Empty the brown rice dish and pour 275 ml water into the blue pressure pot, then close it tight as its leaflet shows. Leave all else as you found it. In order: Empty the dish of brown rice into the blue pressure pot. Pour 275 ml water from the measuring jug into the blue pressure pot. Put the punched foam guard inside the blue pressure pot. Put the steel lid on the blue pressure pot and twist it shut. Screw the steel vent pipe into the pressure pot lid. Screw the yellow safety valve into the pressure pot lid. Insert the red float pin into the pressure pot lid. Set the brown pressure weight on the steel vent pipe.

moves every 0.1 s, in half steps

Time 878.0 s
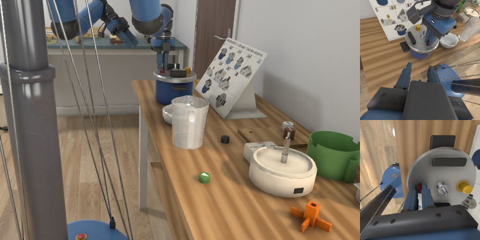C522 R485586606500600500592500540014e476526526 L451565628569567472462500407042e396540567

hold
hold
hold
hold
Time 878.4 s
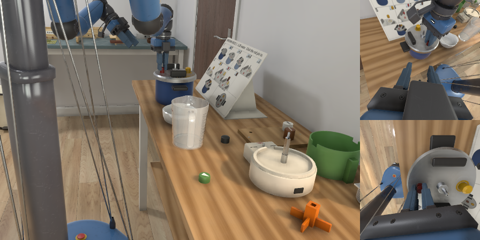C522 R485586606500600500592500540014e476526526 L451565628569567472462500407042e396540567

hold
hold
hold
hold
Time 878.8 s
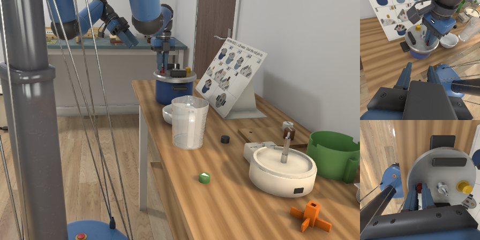C522 R485586606500600500592500540014e476526526 L451565628569567472462500407042e396540567

hold
hold
hold
hold
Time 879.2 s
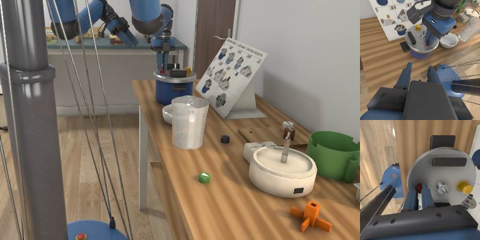C522 R485586606500600500592500540014e476526526 L451565628569567472462500407042e396540567

hold
hold
hold
hold
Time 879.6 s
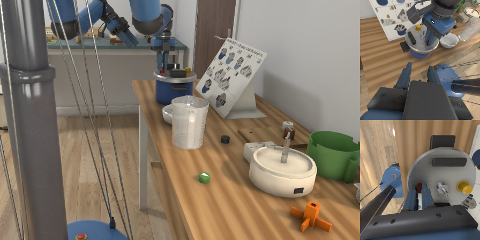C522 R485586606500600500592500540014e476526526 L451565628569567472462500407042e396540567

R502496499500500500520
hold
hold
R502478499
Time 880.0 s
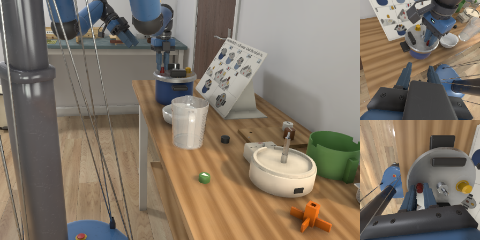C522 R485585606500600500592500540028e476526526 L451565628569567472462500407042e396540567

R502458496500500500507
R513438487503504498500
R531432474508510497504
R555452456512516497500
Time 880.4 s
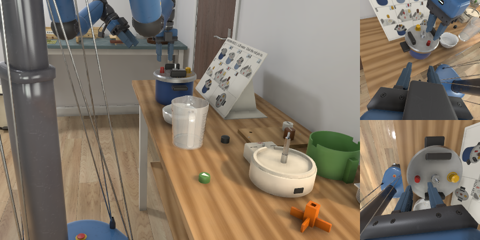C522 R488573603501600503593498536039e477528523 L451565628569567472462500407042e396540567

R573480440515520498503
R582494431518524498500
R585498432519524497504
R581500434518524495500
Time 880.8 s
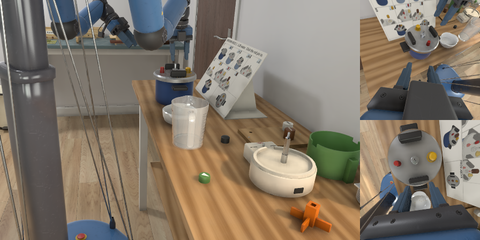C522 R505570589505599516598492520046e480536506 L452565628569567472462500407042e396540567

R580500435518524495503
R580500435518524495500
R581502434517524494500
R580506433518524495500
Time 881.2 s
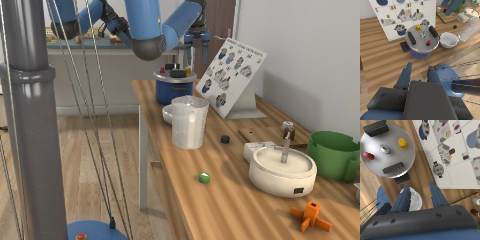C522 R523570574512595529599487500049e479540491 L451565628569567472462500407042e396540567

R580508433518522495504
R581512434517522497500
R581514434517524497500
R580518435518524495500
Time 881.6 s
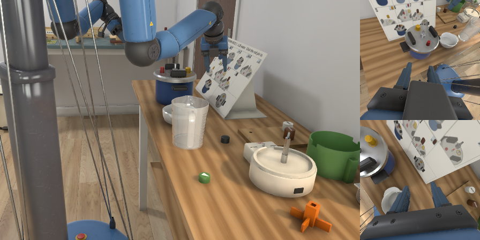C522 R541573559520590539597487480053e476542481 L451565628569567472462500407042e396540567

R578520436518524495500
R580524435517522494500
R580528435516522495503
R578530436517524497500
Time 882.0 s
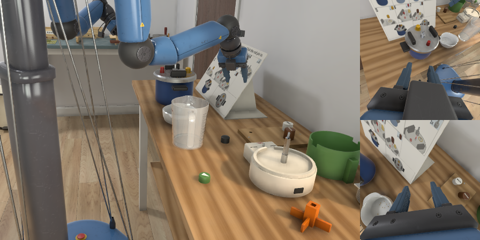C522 R558578544531583547592487462053e473542476 L451565628569567472462500407042e396540567

R578532436517524497500
R577534435517522497500
R578534436518522495500
R576534437517522494500
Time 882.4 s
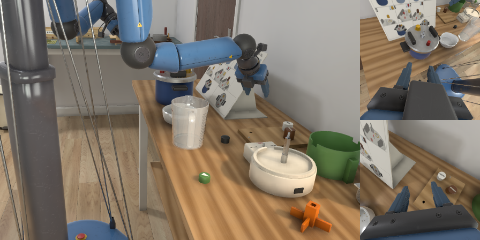C522 R576586530541575551583492445056e475542476 L451565628569567472462500407042e396540567

R576534437516522495500
R577536435517522497500
R576534437517522497500
R562526449512518497500
